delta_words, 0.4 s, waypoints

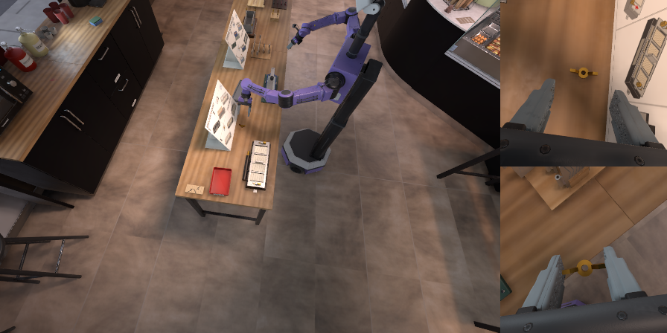R 396 1197 1711, -38 88 29, 60 0 80, 49. L 0 1261 1014, -10 88 -47, -98 0 21, 68. Base. Camera 1367, 4 91 42, 100 -4 0

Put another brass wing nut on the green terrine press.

R right 0 close 10 L left 11 down 84 near 46 ccw 2 B500500500
